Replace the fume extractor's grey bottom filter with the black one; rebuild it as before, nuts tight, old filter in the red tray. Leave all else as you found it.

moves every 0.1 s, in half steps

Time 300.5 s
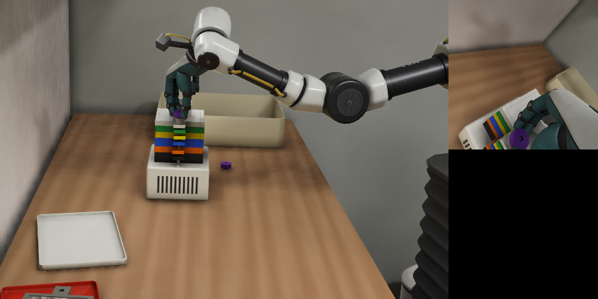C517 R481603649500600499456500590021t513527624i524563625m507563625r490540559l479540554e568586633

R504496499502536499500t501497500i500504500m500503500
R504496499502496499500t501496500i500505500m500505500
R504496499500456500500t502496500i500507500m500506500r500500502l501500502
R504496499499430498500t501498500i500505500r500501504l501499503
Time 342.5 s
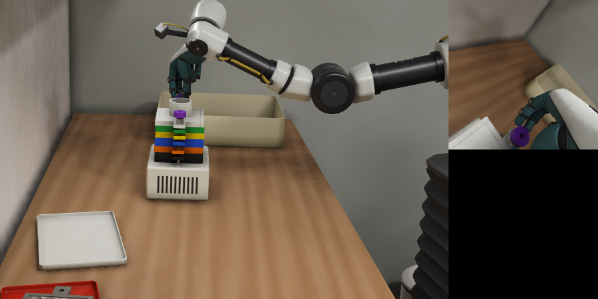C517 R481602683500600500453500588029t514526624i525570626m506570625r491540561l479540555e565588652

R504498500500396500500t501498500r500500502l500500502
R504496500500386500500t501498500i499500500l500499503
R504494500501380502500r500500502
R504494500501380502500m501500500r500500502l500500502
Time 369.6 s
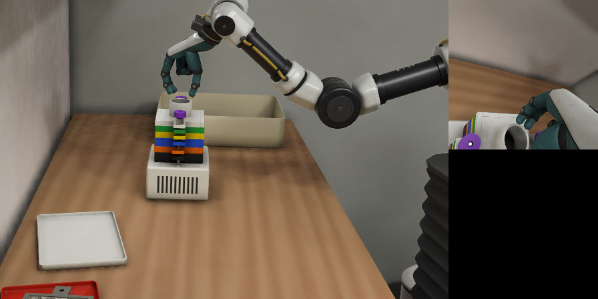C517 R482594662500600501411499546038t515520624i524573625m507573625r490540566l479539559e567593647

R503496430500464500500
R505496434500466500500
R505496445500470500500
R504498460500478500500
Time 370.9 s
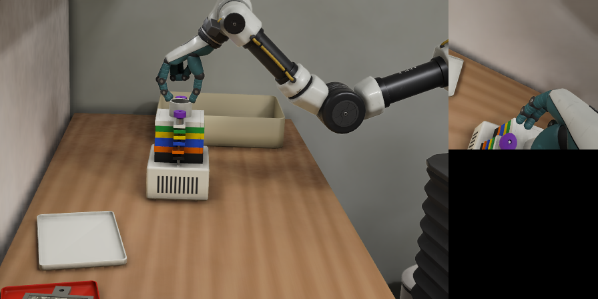C517 R482594648500600501402500522038t515520624i524573625m507573625r490540566l479539559e569594641

hold
hold
R502514499t500502500i500499500m500498500
R502532499t501508499i500496499m500496499r500500498l500500499
R503542501t501503500i500498500m500498500r500500499l500499500
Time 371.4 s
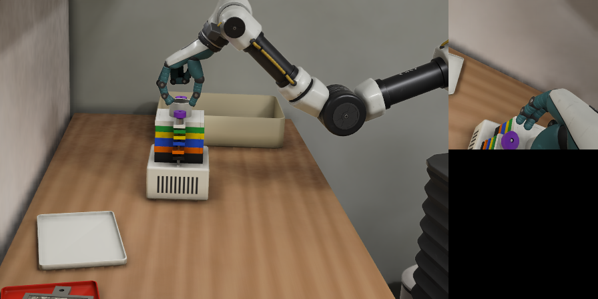C517 R482597649500600501402500522034t515523624i524572625m507572625r490540566l479539559e569596642

R503536501t500499500i500501500m500501500r500500501l500500501
R504522499t500496501i500502501r500500501l500500501
Ri500501500m500501500
hold
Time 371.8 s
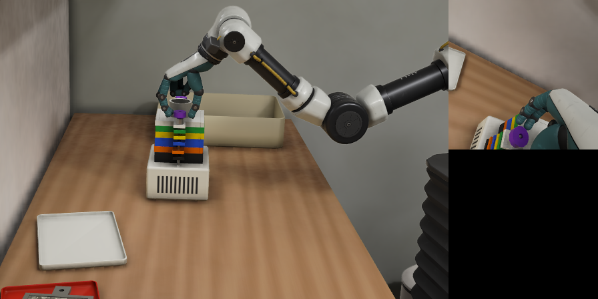C517 R482603649500600501402500522035t515522624i524572626m507572625r490540566l479539560e571600642

Rt500505500i500494500m500495500
Ri500495500
Rt500505500i500495500m500495500
Rt500504500i500495500m500495500
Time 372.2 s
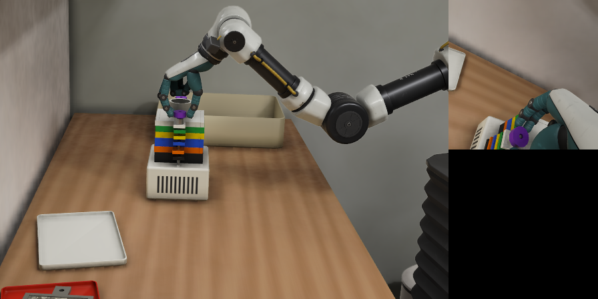C517 R482603649500600501402500522027t515526624i524567625m507568625r490540566l479539560e571600642

Rt500504500m500495500
Rt500504500i500499500
Rt500508498i499496498m500496498r500500499l500500499
Rt501517494i499491497m499492496r500500497l500500497
R504496499500502500500t502523491i498488496m499489495l501500497
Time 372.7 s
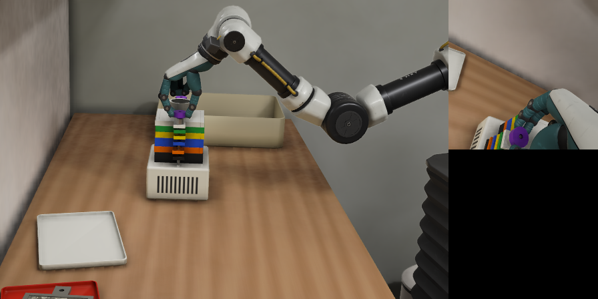C517 R482603649500600501402500522021t515529624i524565625m507565625r490540566l479539559e571600642

R502494499498510501500r500500497
R502494499497522499500t502523492i498487496m500488495r500500497l501501497
R502494499500540500500
R502494499500558500500r500500497
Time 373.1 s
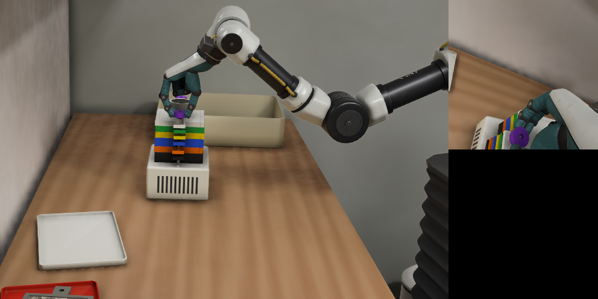C517 R482603649500600500407500536019t515530624i524563625m507565625r490540561l479540555e571599640

R504494499500570500500i498489497r500500497l500500498
R504494499500578500500
R504494499500582500500r500501497l500500498
R504494499502580499500t502518494i499491497m499491496r500501499
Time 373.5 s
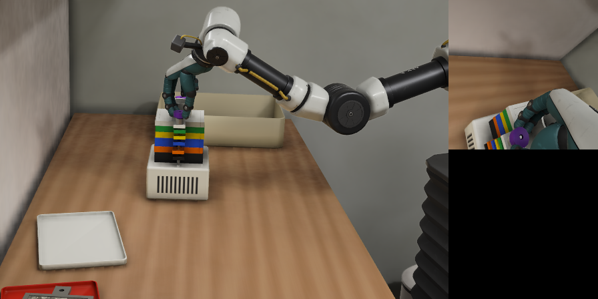C517 R482603649500600499436501577019t514530624i524563625m507565625r491540558l479540553e569591634

R504494499502568499500t501506498i500497499m500497499r500500501l500500501
R504494499500554500500t500499500i500501500m500501500
R504494499501532502500t501497500i499504500m500503500
R506494500500514500500t501495500i499506500m500505500
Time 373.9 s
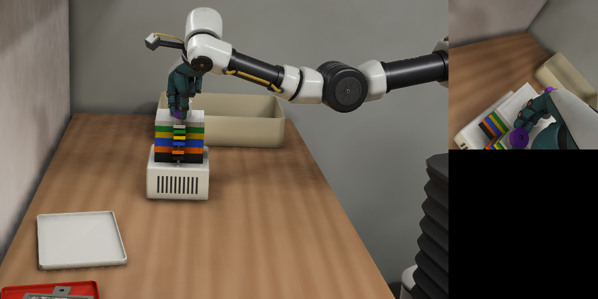C517 R482603649500600500469500595023t513528624i524564625m507567625r491540559l479540554e566579631

R506496498t502495500i499507500m500505500r500500502l500500502
R504498499i500505500m499503500r500500504l500500503
Ri500502500m499503500l500500503
Rr499500504l500500503
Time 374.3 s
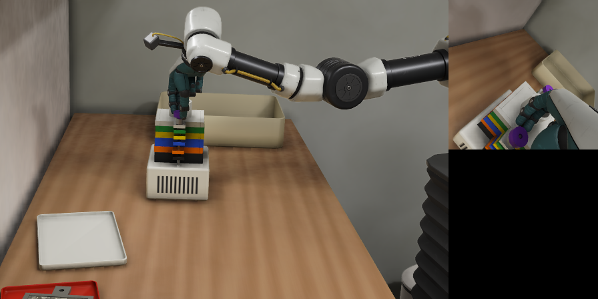C517 R482602648500600500470500595032t515523624i524571625m507569625r491540563l478540556e566578631

R503498501500502500500m499503501
R503498501500504500500
R504498500500500500500m499504501r500500502l500500501
R504500500499490503500r500500501
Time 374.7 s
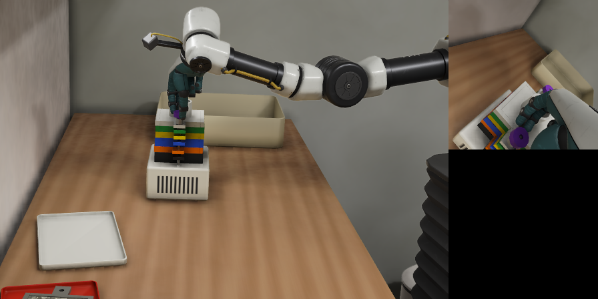C517 R482602648501600500471500596033t515523624i523571625m506569625r490540565l478540558e566578631

R504500500499468503500m500504501
R503500503500444500500l501499501
R503498503500424500500m500504501
R504498500500404500500
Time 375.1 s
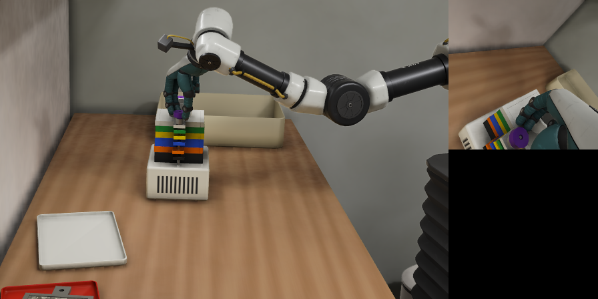C517 R482603649500600500442500581034t515523624i523571625m506572626r490540566l479539560e569589633

R504496499500388500500m500500501
R504494499500382500500m501498499
R504494499500378500500m501497499
R504496499500378500500m500498499
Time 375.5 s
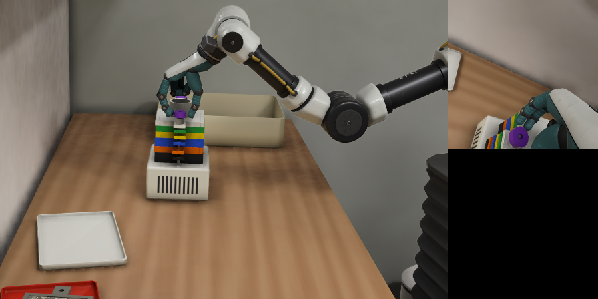C517 R482603649501600500401501516034t515523624i523571625m507572625r490540566l479539560e571600644

R502496499498378501500
R502494499498378501500
R502494499498382501500t500504500i500496500m500495500
R504496499498400501500
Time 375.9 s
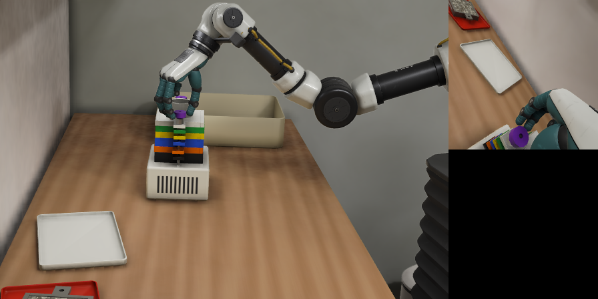C517 R482603649500600501421501438032t515523624i523570625m506570625r490540566l479539560e568593657

R504494499498422501500t500509500i500491500
R504494499498462501500t500503500i500496500m500495500
R504494499498502501500t500503500i500501500
R506496498500540500500t500498500m500495500
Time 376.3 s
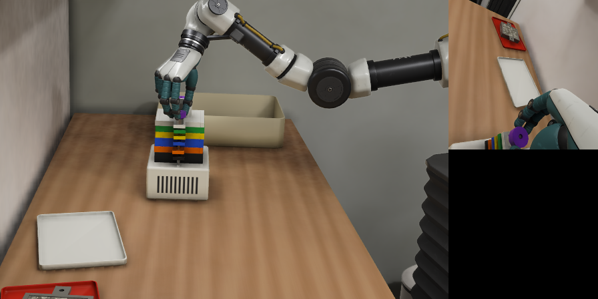C517 R482603649500600500445500416022t515528624i524566626m506565625r490540566l479539560e565585660

R506496498500562500500t501508499i499494499m500498499r500500499l500500499
R504498499500576500500t502514496i499490498m500495497r500500497l501500497
R504498499500584500500t502513497i499492498
R504498499500586500500t503514496i499492498m499493497r500500497
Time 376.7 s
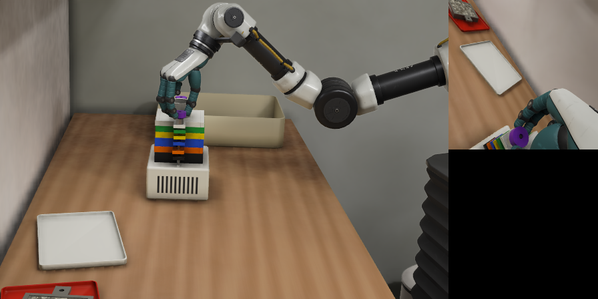C517 R482603649500600500412500453020t513529624i524564625m507565625r490540564l479539557e569596656

R503496497500588500500t504516495i499491497m499491496r500500497l501500497
R501496497500588500500t505517495
R501496497500588500500t506519494i498489497m500489496r500500497
R502496499502588499500t506522493i498489497r500501497l500500498
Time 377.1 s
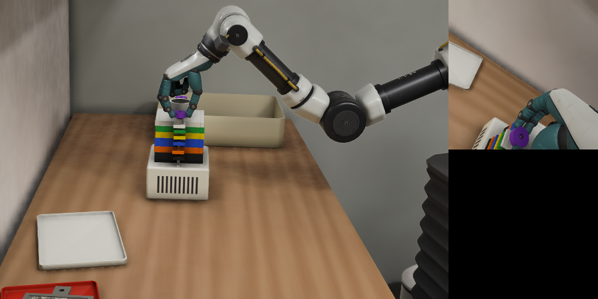C517 R482603649500600499401500510020t513529624i524564625m506564625r490540561l479539555e571600645

R502496499502588499500t507524491i498488496m499488495l500500498
R502496499502586499500t507525491r500501497l500501498
R502496499502588499500
R502496499502588499500r500501498l500501499
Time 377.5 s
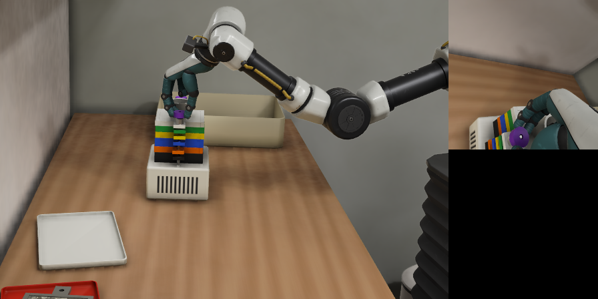C517 R482603649500600499423501564019t513530624i524563625m506564625r490540557l479540552e570595636

R502496499501586502500t506519494i498491498m500491497r500501499
R504496499501574502500t502507498i499497499m500497499r500500501
R504496500500558500500t500499500i500502500m500501500l500499501
R504496500500534500500t501497500i500504500m499503500
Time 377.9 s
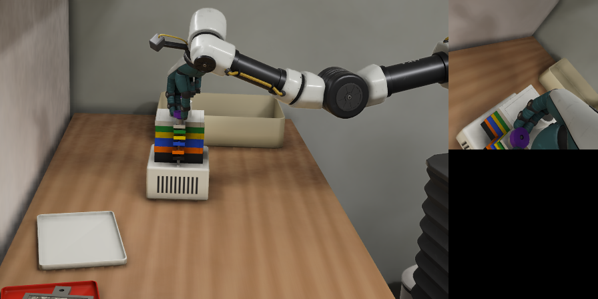C517 R482603649500600500464500593021t511529624i524563625m507566625r490541558l479540552e567582631

R506496500500514500500t502495500i500506500m499504499
Rt504495500i500507500m500505499r500500502l500500502
Rm500506500r500498503l500501504
Ri500502500m500506501r500499506l500500504
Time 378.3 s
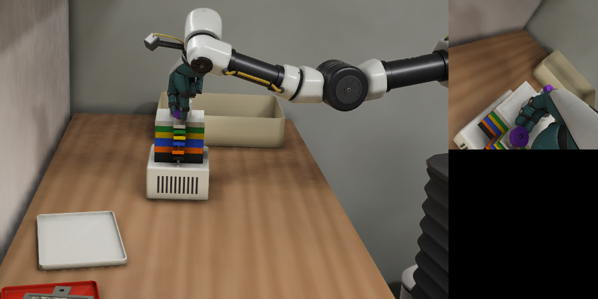C517 R482603648500600500470500595031t514523624i524570625m506568624r491540560l478539554e566579631

R503496501500502500500t501500500m500506501
R501496502500504500500m500506502l500500502
R503496501500500500500m500507502r500500502
R503496503500488500500r500501502l501500502
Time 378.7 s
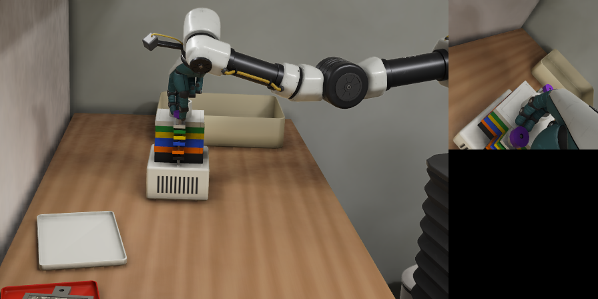C517 R482603648500600500472500596032t515523624i524571625m506570625r490539565l478540558e566578631

R503498503500466500500
R503498503498442501500m500506501
R503500503498424501500
R503498501500404500500
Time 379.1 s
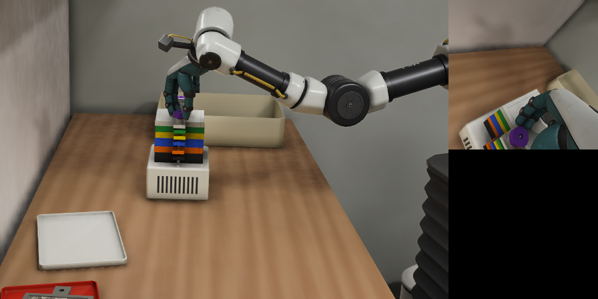C517 R482603649500600500442500581035t515523624i524570625m506575626r491540566l479539559e569590633

R504498500500388500500m500499500
R504494499500380500500m500496499
R504494499501380502500m500495499
R502494499499378503500
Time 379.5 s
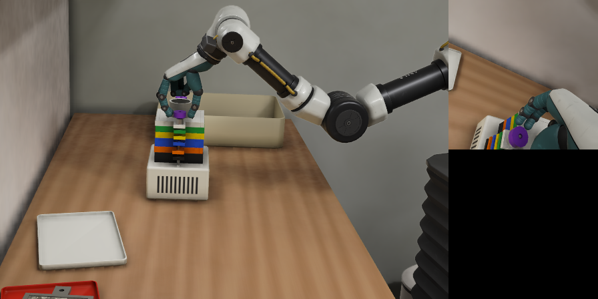C517 R482603649501600500404501526034t515523624i524570625m506573626r491540566l479539559e571600644

R502496499498378501500
R502494499498378501500
R502494499498382501500t500503500i500496500m500495500
R504496499498398501500
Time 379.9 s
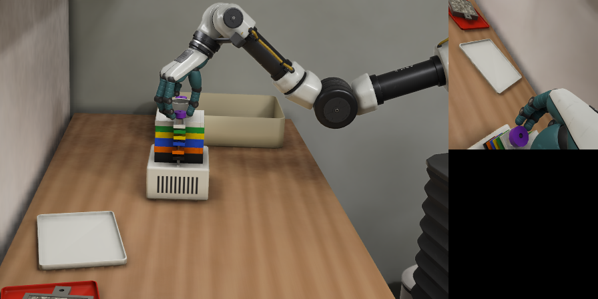C517 R482603649500600501421501439032t515523624i524570625m506570625r491540566l479539559e568593657

R503494497498422501500t500509500i500491500m500495500
R505494496498462501500t500505500i499496500m500495500
R504494499498502501500i499502500m500495500
R506496500500538500500t500500499i499498500m500499500
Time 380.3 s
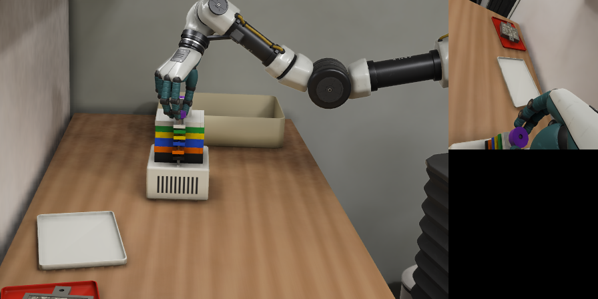C517 R482603649500600500444500417022t515528624i524566625m506564626r491540566l479539559e565585660

R506496500500562500500t501509497i499493498m500497498r500500499l500500499
R504496499500576500500t502517495i499489497m499492496r500500497l500500497
R504498499500584500500m499490496
R502496499500586500500t505517496m499490496r500500497
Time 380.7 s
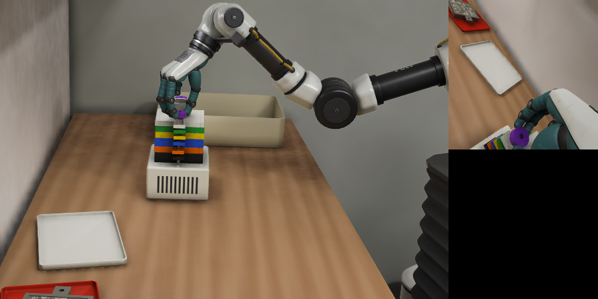C517 R482603649500600500412500452019t512530623i524564625m506565625r491540564l479539557e569596656

R502496499500588500500t507519494i498490497m500489495r499500497l501501498
R502496499500588500500t508521493i498489497m500488495l501501498
R502496499502584499500t508523492i498488497r500500497l500501498
R502496499502566499500m499488495r500500497l500500498
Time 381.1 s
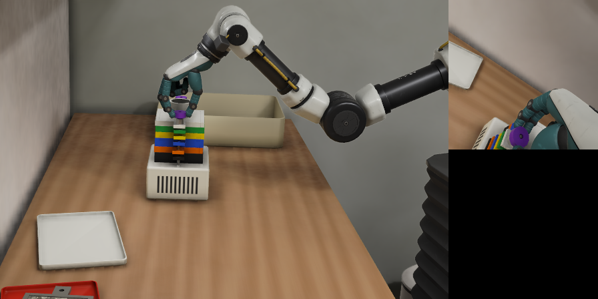C517 R482603649500600499400500509019t512530623i524564625m507565625r490540561l479540555e571600645

R502496499503546501500t509523492l500500498
R502496499503532501500r500501497l500501498
R502496499500528500500
R502496499500530500500
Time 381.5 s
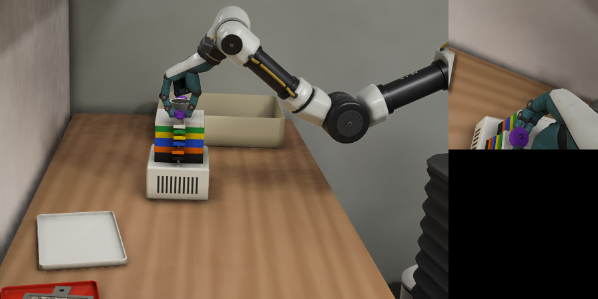C517 R482603649500600500406500533019t512530624i524563625m507564625r490541558l478541552e571599640

R502496499500498500500t510524492r500501499l500501499
hold
Rt511524491r499501499
hold
